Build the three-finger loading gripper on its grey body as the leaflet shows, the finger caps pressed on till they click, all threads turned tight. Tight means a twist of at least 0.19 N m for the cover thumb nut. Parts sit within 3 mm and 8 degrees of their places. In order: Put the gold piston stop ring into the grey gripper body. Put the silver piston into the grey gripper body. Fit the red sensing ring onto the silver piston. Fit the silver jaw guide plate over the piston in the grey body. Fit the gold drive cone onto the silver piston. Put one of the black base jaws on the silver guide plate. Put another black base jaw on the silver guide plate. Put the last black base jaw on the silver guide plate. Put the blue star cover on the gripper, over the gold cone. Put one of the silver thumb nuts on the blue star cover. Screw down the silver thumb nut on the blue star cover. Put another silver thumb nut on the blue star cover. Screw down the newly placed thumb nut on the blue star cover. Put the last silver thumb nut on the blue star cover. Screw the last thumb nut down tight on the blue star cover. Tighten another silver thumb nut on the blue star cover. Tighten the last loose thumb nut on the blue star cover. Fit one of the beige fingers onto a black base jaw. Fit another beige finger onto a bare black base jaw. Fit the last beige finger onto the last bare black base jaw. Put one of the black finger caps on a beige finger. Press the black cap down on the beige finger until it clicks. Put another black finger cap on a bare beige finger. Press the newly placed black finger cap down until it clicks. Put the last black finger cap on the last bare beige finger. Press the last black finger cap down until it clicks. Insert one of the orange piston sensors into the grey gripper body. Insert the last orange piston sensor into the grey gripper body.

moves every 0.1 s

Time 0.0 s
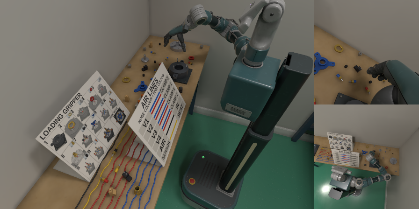C547 R525657510501600499413501549096t515488623i521606624m504606625r487607622l472604602e605647542

R500499498
Rm500498500
Ri498500500m500481499r500489501l500498501
R501500499i496500500m500456485r500458494l502476507
Ri495500500m502445462r502437467l506446496
Rm502459456r503449447l507439468
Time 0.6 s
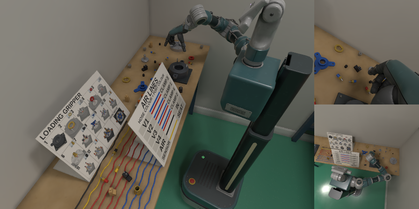C547 R525657510501600499413501549080t515488623i517606624m504561609r488563614l474577609e605647542

Ri498500500m502482469r502476456l505461455
Rl501488464
Rm500499494r500500496l500500486
Ri500499500m500500495r500501496l500501494
R494503499500498500500t500506501i500494501r500501496
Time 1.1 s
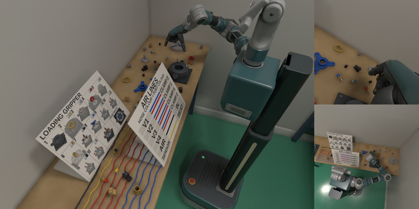C547 R525658510501600499413501549071t515488623i516604624m506544575r490540568l478538561e605647542

R484509500500496500500t500511501i500489501
R472518502501493500500t500512501i500486498
R461525503501489500500t500511499i499486492
R453530503500487500500t500510493i499493495
R449533504500486501500t500506494i500497494
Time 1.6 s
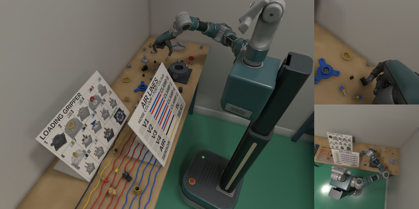C547 R505670511502600499405502533043t515507621i515585619m506544574r490540566l478539560e597653540

R448534504500486501500t500504494
R449533505501486501500i500499500
R448534504501486501500t500501498i500500499
R448534504501485502500t499501498
R448534505500485502500i500500499
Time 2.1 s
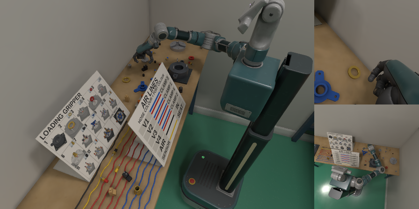C547 R477689514501600500400501506039t515509616i515584616m506544574r490540566l478539560e580662533

R448534505500486501500t500500499e463506480
R450535504500487501500
R453534504501488502500
R464532503501490502500
R477527501501493501500
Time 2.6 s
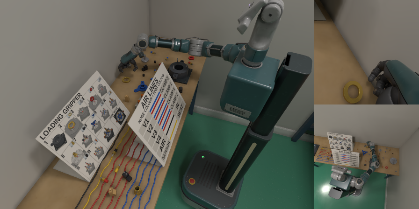C547 R454706517501600500401501485040t515509615i515585617m506544574r490540566l478539560e560665520

R489518500
hold
R500500499500500501500
hold
hold
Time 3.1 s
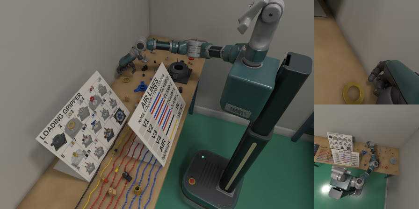C547 R451710517500600500402500482040t515509615i515585617m506544574r490540566l478539560e557666517

R497506496
R493517492500500501500
R493523492
R497522496
R501514498
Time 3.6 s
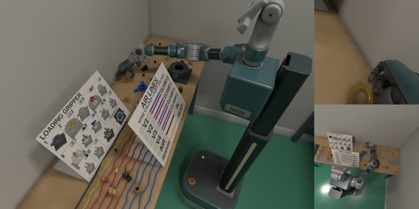C547 R449720515500600500402500482040t515509615i515585617m506544574r490540566l478539560e554669513

R502505499
R501500499
hold
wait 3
R501498497
hold
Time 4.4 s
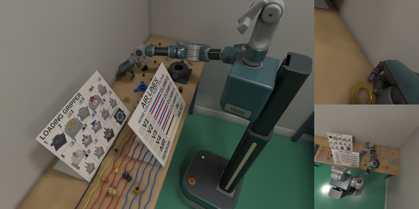C547 R449720515499600500402499482040t515509615i515585617m506544574r490540566l478539560e555670513

hold
hold
R501501499
R502503500
R502504500
R501505500
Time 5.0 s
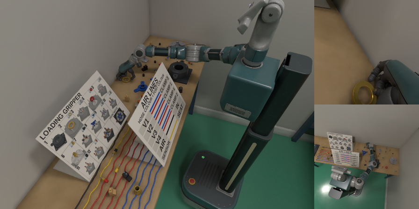C547 R449721515499600500402499482040t515509615i515585617m506544574r490540566l478539560e555670513

R501499498
hold
R500499499
hold
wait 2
R501501499
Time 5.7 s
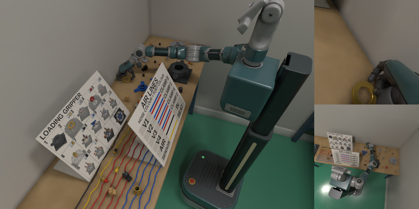C547 R449721515500600500402500482040t515509615i515585617m506544574r490540566l478539560e555670513

R501503499t500503496i500497496
R501504499t500505493i500495493
R501505498t500505493i500495493
Rt501505495i501496495
R501500498t500501499i500499500
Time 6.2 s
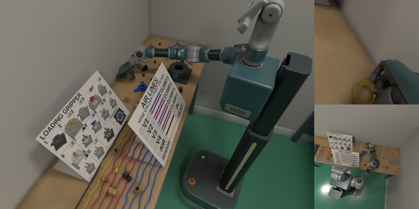C547 R449723515500600500402500482031t516515608i516580609m506544574r490540566l478539560e555671512

Rt500504500i500496501m500500499r500500499l501500499
Rt500507500i501492500m500500497r500500497l501500497
R500500499t500511499i501489498
Rm500500497r500500497l501500497
R501500499m500500497r500500497l501501497
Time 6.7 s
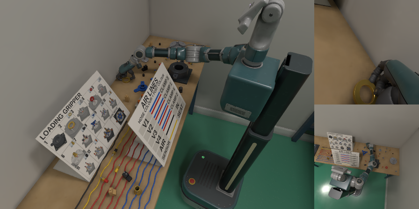C547 R449723515499600500402499482030t515516608i515578610m506544571r490540563l479539557e555671512

R501499499t501510498m500500497
R501493499m500500497r500500497l500500498
R502484499m500500497r500501497l500500498
R506470499500498500500
R512458500500496500500m500500497r500501497l500501498
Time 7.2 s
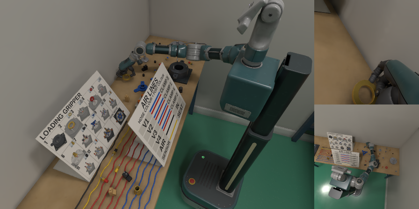C547 R451715515500600500402500480030t516516608i516578610m506544566r490540559l479540553e556669515

R522452502500493500500
R532453504500489500500m501501497r500501498l500501498
R539458505500486500500
R543464505500485499500e529489523
R547471505499484499500r499502499l500501499
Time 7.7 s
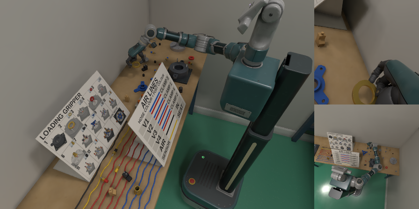C547 R470693519499600501409500459030t516516608i516578610m507545563r490541556l478541551e569663527

R549477506499483499500
R551484506500482499500
R552490506500482499500
R553495507499482499500
R554499507499481499500
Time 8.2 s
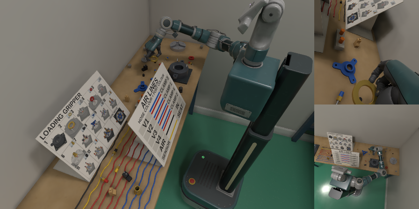C547 R498687523500600500427500432030t516516608i516578610m507545563r489543556l478542550e589662536

R554502507500481499500
R553505506500481499500
R552508507499482499500e538497505
R551511507499482499500e538494504
R548519506500483499500e536497501
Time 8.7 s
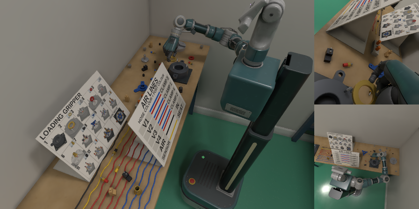C547 R526691527500600500454500411030t516516608i516578610m507545563r489543556l478542550e610661540

R542527505500486499500
R528531503499491499500
R513529501499495500500
R504518500500498500500
hold
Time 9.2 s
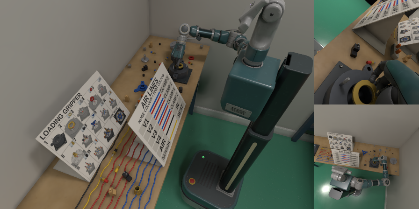C547 R536704529500600499465499406030t516516608i516578610m507545563r489543556l478542550e620663539

hold
hold
hold
R501501499
R500503500
R500503500500500499500
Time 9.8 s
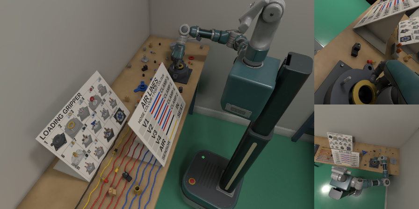C547 R536705529500600499465500406030t516516608i516578610m507545563r489543556l478542550e620663538

R500503500
R500503499
R501503499
R501503498
R500503499
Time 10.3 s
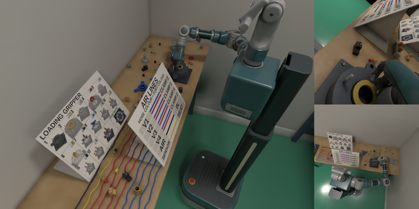C547 R536707529501600499465500406030t516516608i516578610m507545563r489543556l478542550e620664538

R500503499
R500504499
R501504498
R500499499
R501499499
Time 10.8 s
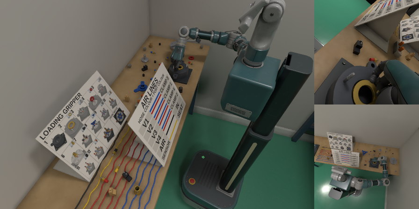C547 R536708530501600499465500406030t516516609i516577609m507545563r489543556l478542550e620664538

hold
R501499498
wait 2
R500498498t500509498i501492498
R500497498t500504499i500496499
R500496499t500500501i500500501
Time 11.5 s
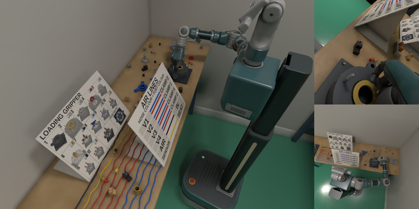C547 R536708529501600499465500406031t515515609i516578610m507545563r489543556l478542550e620664538

R500494499t500499502i500501502
R501491499t500498503i500502503
R501489499t500496505i500504505m500499502r500499502l500499501
R500486499t500496504i500504504m500499506r500498504l500499503
R500485498m499498507r501497505l501498506
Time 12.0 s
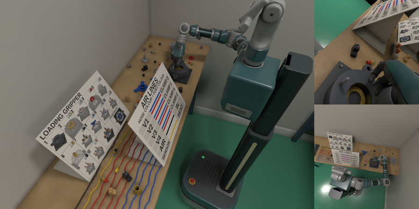C547 R536702530501600499465500406037t515511614i515582615m507544567r490541558l478541552e620663539

R501490498i500502501m499499507r500499506l501499504
Rm499500505
Rm500501504r500500504l500500502
Rt499499500r500500502
R499498499r500500502
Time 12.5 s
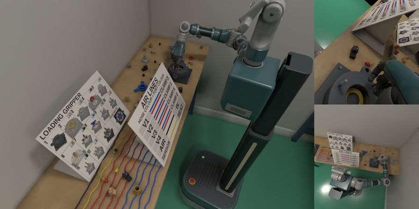C547 R536701529501600499465500406038t515510615i515584616m506544574r490540565l478540557e620662539

R498490500500502500500l500500502
R495482503500505500500r500500501
R488484509500512501500l501500501
R480491515500519500500l501500501
R474496520500525500500
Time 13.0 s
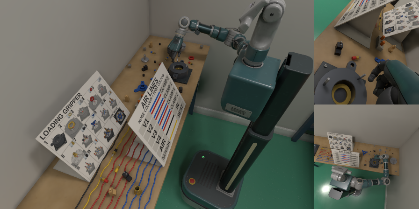C547 R531695534501600499449500414039t515510615i515584616m506544574r490540566l479540559e617661539

R471498522500528501500l500499501
R473501522501527501500
R477505518501523500500
R484512511501516500500
R492517505501508501500
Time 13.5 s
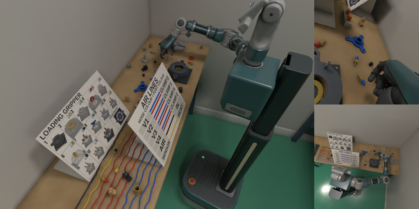C547 R517697544501600499418500443039t515510615i515584616m506544574r490540566l478539560e612663539

R498513501501503501500
hold
hold
R500500499
R500500499
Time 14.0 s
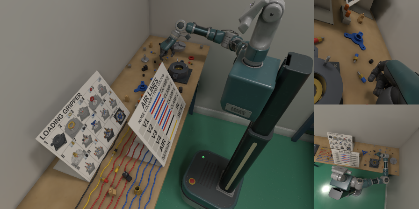C547 R517701545500600500416500446039t515510615i515584616m506544574r490540566l478539560e613664539

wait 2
Rt500499501i499501501
Rt501495505i499506505
Rt503488508i499514508
Rt500482507i500515507
Rt498485504i501511503
Rt501491501i501507500
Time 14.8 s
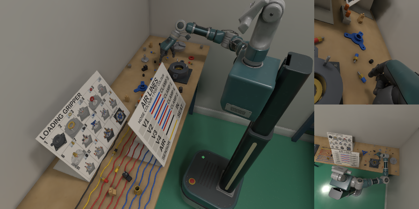C547 R517701545500600500416500446066t515492623i515601625m506544574r490540566l478539560e613664539

Rt500496499
hold
hold
R494498504500506500500t499509501i500495501
R486497510500514500500t500515502i500490502e492497501
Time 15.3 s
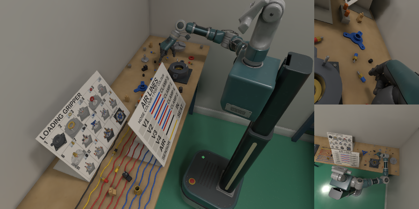C547 R516701546500600499414500449069t515490623i515604624m506544574r490540566l478539560e612664539

R477496517500522500500t500517501i500488501
R471495523500528500500t500514500i500487500
R467495525500532501500t500512500i500489500
R465495527501533501500t500513500i500488500
R465495527501534500500t500514500i500488500
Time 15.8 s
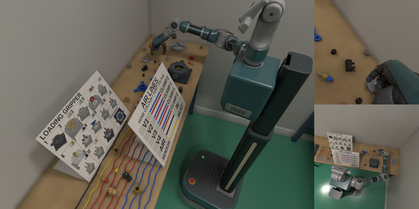C547 R500699559500600499400500497036t515513624i515584626m506544574r490540566l478539560e601663538

R465495527501534500500i500489500
R466497526501533501500t500499500i500499500
R469500524501531501500t500504499i500493499m500500499r500500499l501500499
R477506518501524500500t500501500i500495500m500500501r500500501l501500500
R485510511501515500500t500503500i500495500
